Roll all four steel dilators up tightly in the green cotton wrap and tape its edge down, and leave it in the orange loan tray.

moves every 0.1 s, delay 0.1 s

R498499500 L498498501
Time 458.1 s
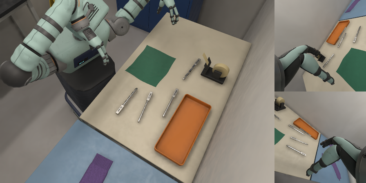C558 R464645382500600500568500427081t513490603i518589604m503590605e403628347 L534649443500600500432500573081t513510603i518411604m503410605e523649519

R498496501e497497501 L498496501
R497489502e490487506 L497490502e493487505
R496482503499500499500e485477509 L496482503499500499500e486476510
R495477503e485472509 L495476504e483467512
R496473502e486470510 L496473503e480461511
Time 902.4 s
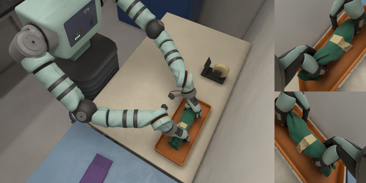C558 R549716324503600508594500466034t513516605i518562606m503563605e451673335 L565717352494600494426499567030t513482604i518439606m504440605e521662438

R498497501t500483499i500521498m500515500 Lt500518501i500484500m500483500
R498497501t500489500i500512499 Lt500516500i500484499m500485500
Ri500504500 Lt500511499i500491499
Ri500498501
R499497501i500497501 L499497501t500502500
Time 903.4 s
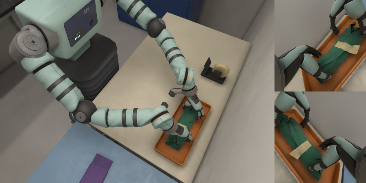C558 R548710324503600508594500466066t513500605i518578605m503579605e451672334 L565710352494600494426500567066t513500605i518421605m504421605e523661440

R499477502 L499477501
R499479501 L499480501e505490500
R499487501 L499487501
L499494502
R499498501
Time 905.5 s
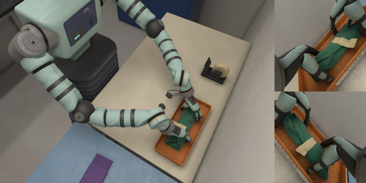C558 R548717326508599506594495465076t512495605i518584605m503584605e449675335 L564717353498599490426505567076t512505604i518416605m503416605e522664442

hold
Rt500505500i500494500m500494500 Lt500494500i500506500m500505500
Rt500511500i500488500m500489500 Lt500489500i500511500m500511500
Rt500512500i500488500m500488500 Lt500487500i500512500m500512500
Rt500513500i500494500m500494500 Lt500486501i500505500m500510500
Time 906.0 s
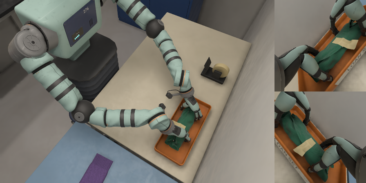C558 R548717326508599507594495465067t512497604i518577605m503577605e449675335 L564717353498600490426505567068t512504604i518423605m503423605e522664441

Rt500506500i500494500m500495500 Lt501493501i500505500m500505500
Rt501510501m500497500 Lt500493500i500505500m500503500
Rt501526499i500483499m501491499
R500501500t503541493i499473496m501486497
Rt503546491i499471495m501485497 Lt500497501i500501500m500501500
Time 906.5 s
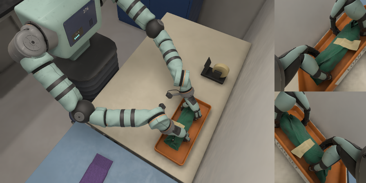C558 R548717326508599506594495465059t513501604i518573605m503571605e449675335 L564717353497600491426504567060t512501604i518427605m503430606e522664441

Rt503545490i499471495m500486497 Lt501481501i500510500m500506499
Rm500485497 Lt502466497i499521498m500512498
Rt503544489 Lt503453491i499529495m500516496
hold
Lt503457489i500525494m500511497
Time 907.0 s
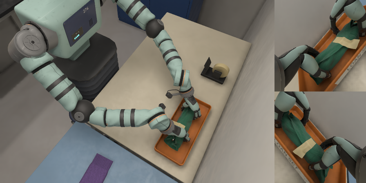C558 R548717326508599506594495465059t514501604i516573605m503572606e449675335 L564717353497600491426504567045t513494605i517434605m503437604e522664441

Rt502546489i501470494 Lt502465490m501510498
Rt502529488i500478493m501485497 Lt501487495i500511497m500509500
Rt501513495i500486496m500490499 Lt500496499i500508499m500505501
R499497501t499503500i500492499m500494501 L499499502t499503502i501503501m500501502
Rt499497502i501498501m500499502 L499500501t498509503i501499502m500499502
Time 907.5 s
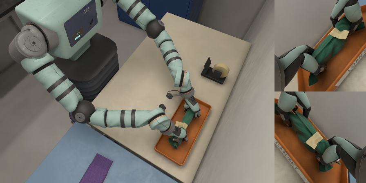C558 R548718326508599506594495465001t515535600i517549602m504550601e449675335 L565718352498599490426505567013t515472602i517446604m503448603e522665442

R500497500t498491503i501502502m500503503 Lt498507502i501500501m500500502
R501498500t498489503i501503502m500503503 L500501501
Rt498492503 Lt499504501i500502500m500501501
hold
hold
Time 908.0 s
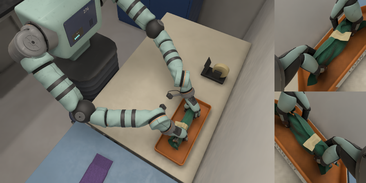C558 R549717325508599506594494465014t513526603i518555605m504551604e449675336 L565717352498599490426506567017t514476604i518444606m503449605e522664441

hold
L500502502
hold
hold
hold
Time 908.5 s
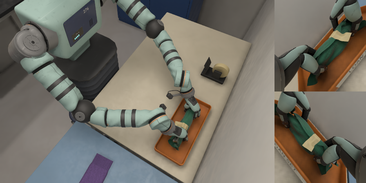C558 R549717325508599506594495465015t513526604i518556606m504552605e450675336 L565717352498599490426506567017t514476604i518445606m504449605e522664441

hold
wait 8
R499500500500500501500 L500501502501500500500
R499500500500500502500t499497500i500498499m500502500 L500500502502500501500i500501500m500497501
R500499501501500503500t499495500i500501499m500505500 L500499502502500503500t499503501i500498500m500493501
R499498501502500504500t499495500i500503499m500507500 L499498501503500503500t499504501i500497500m500491501
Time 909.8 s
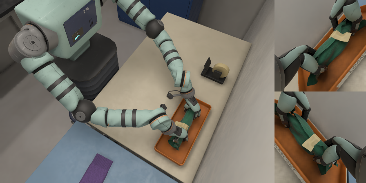C558 R549717325506600507594497465017t513524604i518556606m504552605e451674336 L565717352497600492426503567018t514477604i518444606m504449605e522663440

R499496501502500504500t499495501i499503500m500507501 L499497501503500503500t499503500i500497499m500491500
R500495501501500504500m500507501 L500497501503500503500t499502500i500498499m500492500
R500496501501500504500i499501500m500503500 L500496501503500504500m500494501
R499496501502500504500m500501500 L499496501503500503500i500499500m500498501
Rm500499500 Lm500500501
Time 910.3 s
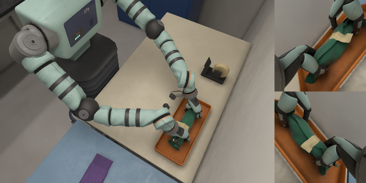C558 R549717325499600510594505465030t512518605i517560605m504560605e454671336 L566717352491600497426495567028t513481604i518440605m504440605e521660436

Rt500501499i501499500 Lm500502500
Rt500502499i501498500 Li500501500
Ri501497500
Rt500502500i500499500 Lt500499500
Rt501506499i500496499m500498499 Li500502500
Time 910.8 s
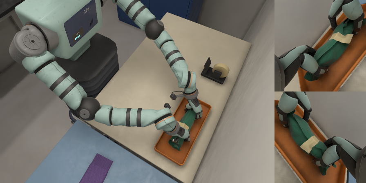C558 R549716325497599511593507465029t513519604i518561605m504560605e455670336 L566716352490599498426494567029t513481605i518439605m504441605e521659435

Rt501509499i499495499m500497499
hold
Ri500495499 Li500502500
Rt500504499i500496499 Lt500498500
Rt500502500i500497500 Li500503500
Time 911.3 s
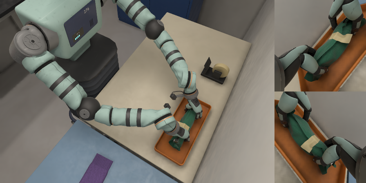C558 R549716325497599511593507465022t513523604i518559605m504557604e455670336 L566716352490599498426494567029t513482605i518440605m504441605e521659435

Rt500501500i500498500 L498497502
R499497501t499500500i500499500m500500501
R499496500 L498497502
R499495500 L498496502t500497499
R498495501t500501500 L499495502
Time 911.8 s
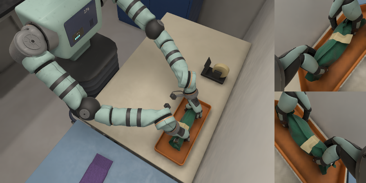C558 R549716325497599511593507465024t513522604i518560605m504557605e455670336 L565716352490599498426494567028t513482605i518441606m504441605e521659435

R498495501 L499495501i500503499
R499495501t500501500 L498494501
R499494501 L498494502t499498500
R498494502 L498495502
R498495501 L498495502
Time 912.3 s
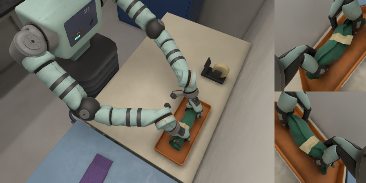C558 R549714325497599511593507465025t513521605i518560605m504557605e454670336 L566715352490599498426494567027t513480604i518441605m504441605e521659436

R499495501 L498495502
L499496502500500501500
hold
L498497501
hold
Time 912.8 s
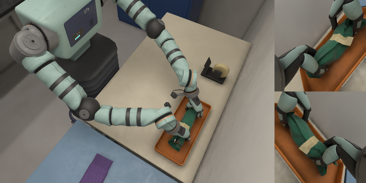C558 R549714325497599511593507465025t513521605i518560605m504557606e454670336 L565714352489599498426493567027t513480604i518440605m504441605e521659435

Lt499502500i500499500m500496500
R499499501t500499500i501500500m500501500 L498498502t500503500
Rt500497500i500502500m500504500 L498499502t500504500i500498500
R498499501t500495500i500503500m500506500 L499500502
R498500501i500503500 L499500501t500502500
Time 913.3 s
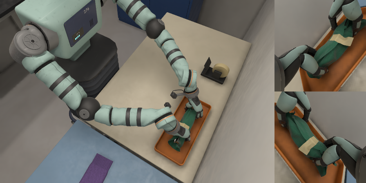C558 R549714325497599511594507465028t513519605i518561605m504559606e455670336 L565714352489599498426493567034t512484605i518438605m504437606e521659436

R499501501 L498500501i500500499
hold
R499499501 L499499502
R498499501
hold
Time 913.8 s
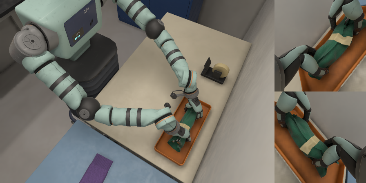C558 R549715325497599511594507465035t513516605i518563605m504563606e455670336 L565715352489599498426493567036t512485605i518437605m504437606e521659435

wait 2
Li500500501
hold
R500498501500500501500 L499498501
R500498500501500502500i499500500 L500498501501500501500
R501498500501500503500 L501498500502500502500
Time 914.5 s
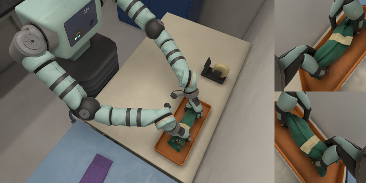C558 R549715325496599511593507465035t513516605i518563605m504563606e455669336 L565715352489599498426493567036t512485605i518436606m504437606e521659435

R502498500501500503500 L501498500503500503500
R501498500501500503500 L501498500503500503500t500499500
R501497500501500503500 L500497500502500502500i500501500
R501497500501500503500i501499500 L499497501502500501500t501499500
R500498500501500502500 Le482479475
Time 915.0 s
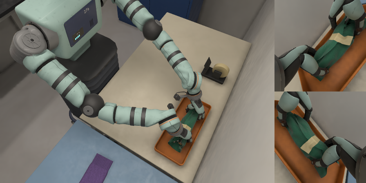C558 R550715324490599513593515465036t513515605i517563605m504563606e460664338 L567715351483599503427486566036t512485605i518436606m504437606e515650424

R499498501500500501500 Le486484482
L497497504500500500500t500499500i500502499
hold
hold
hold
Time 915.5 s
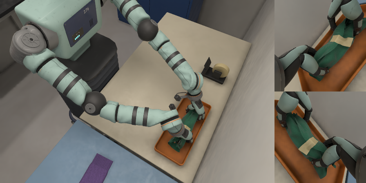C558 R551715324488598514592516465036t513515605i518563605m504563606e461663339 L567715351483598504427485566035t513485605i518437605m504437606e512646419

R498498501
hold
R498498501
R498498501 Li499501500
hold
Ri499499500
Lt499499500
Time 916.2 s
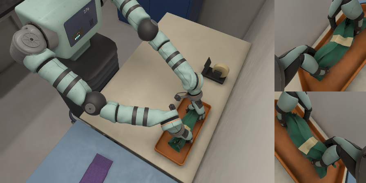C558 R550715324488598514592516465036t513515605i518563605m504563606e461663339 L567715351483598504427485566035t513485605i517437605m504437606e512646419

Rt500498500i499501500m500502500 Lt499502500i500499501m500498500
R499498501t500495500i500505500m500505500 L498497503t499505500i501496501m500495500
R500498500i500506500 L499498503499500499500i501495500e507508508
R500499500500500499500 Lt500503500e506508508
Ri501501500 L498498503499500499500
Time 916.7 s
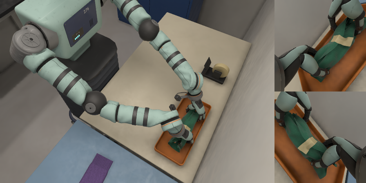C558 R551715324488598514592516465044t513511605i517568605m504568606e462663339 L567715351484599503427486567043t512489605i518433606m504432606e513648421

R499499501499500499500 L498498502
R498498501499500498500 L498498502499500499500i500501500e504503504
R498498502 Le505503505
Ri500499500
Ri500498500
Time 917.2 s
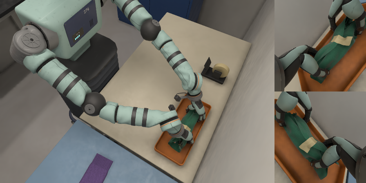C558 R551716324490599513593514465046t513510605i518569605m504568606e461664338 L568716350485599503427487567045t512489605i518432605m504432605e515650423

hold
hold
hold
hold
R498497501t500495500i499505500m500505500 L497496503499500499500t501505500i500495500m500495500
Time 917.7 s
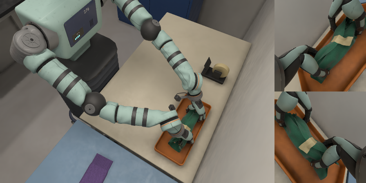C558 R551716324490599513593514465045t513510605i518568605m504568606e461664338 L568716351485599502427487567045t512489605i518432605m504432605e515650423

R497497502499500498500t500492500i499510500m500508500 L496496504498500498500t501509500i500490500m500489500
R496496503498500497500i499511500 L496496505498500498500i500489500m500492500
R496494503498500496500i500508499 L496494505497500497500i499492499
R496487502498500495500i500504499 L495487504496500497500t500502500i500499500
R496481502499500495500 L496481503496500497500i500502500
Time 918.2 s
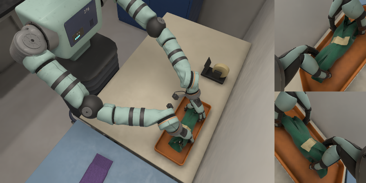C558 R550714324495599511593508465062t513503605i517580605m504576606e457667337 L567714351489599499426493567063t513498605i517421605m504423606e522654432

R496478502499500496500i501499500e492500491 L496477504497500496500
R494478502498500496500i501497501e491501490 L494477506497500496500e509503517
R485480504498500495500i500496501 L489481512496500497500e510507524
R476484507498500495500 L484485519496500497500
R469487509498500496500 L480488525497501497500
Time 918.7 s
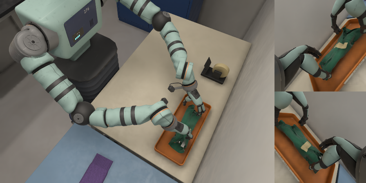C558 R544703326506600507594497465062t513502605i518577606m504576606e447673331 L562703356497600491426504567062t513498605i518423605m504423606e530656449

R467490509499500496500 L478490527497501497500
R470492508499499497500 L479492525497500498500
R474493506499499498500 L483493520498500499500
R485496503500500499500 L490496512
R495498501
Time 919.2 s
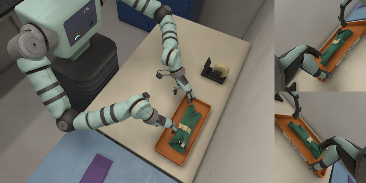C558 R531699329511599505593491465062t513502605i517577606m504576606e434679327 L553699367502599487426510567062t513498605i518423605m504423606e532660462

L499500500500500500500
R500499501500500500500 L500499500
R499499501
hold
hold
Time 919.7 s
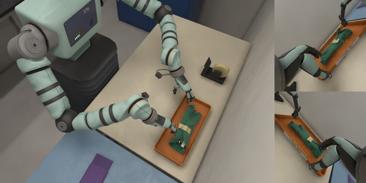C558 R531699329511599505593491465062t513502605i517577606m504576606e433680327 L553700367502599487426510567062t513498605i518423605m504423606e532661464

hold
R500499500 L499499500
hold
R500498501
hold
hold
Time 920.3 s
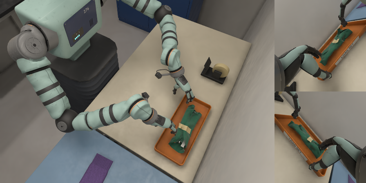C558 R531699329511599505593491465062t513502605i517577606m504576606e433680327 L553700367502599487426510567062t513498605i518423605m504423606e532661463

R508500506497499497500t500504500i500496500m500495500
R518501510495498493500t500510500i500491500m500489500
R522501513494498492500t500511500i500490500m500488500
R522502513494499492500t500510500i500490500m500488500
R523502514494498491500t500509500i500490500m500494500
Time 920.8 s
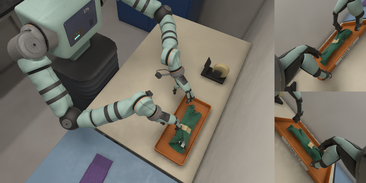C558 R539701333520598498593480468043t513511605i517568606m504566606e436680330 L553700367502599487426510567062t513498605i518423605m504423606e532661463

R522502512494498491500t500503500i500495500m500495500
R518506509495498493500t500503500i500496500
R515510506496499495500t500501499i500497499m500498499
R510512501t500508499i500493499m500497499
R506512499t500502500i500498500m500499500
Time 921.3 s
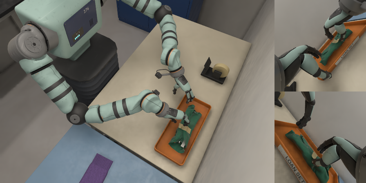C558 R550705337532594491590467473030t513517605i517559605m504559605e442681336 L553700367502599487426510567062t513498605i518423605m504423606e532661463

R503510498500500499500i500501500m500501500
R501507498
R500503499m500501500
hold
hold
